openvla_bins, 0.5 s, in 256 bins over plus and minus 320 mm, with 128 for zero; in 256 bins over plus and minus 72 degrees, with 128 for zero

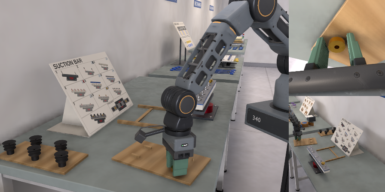R 88 194 758, 0 96 27, -26 -26 93, 37. Base. Camera 416, 0 -96 -27

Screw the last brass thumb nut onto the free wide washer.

128 126 128 128 128 128 0 128 128 128
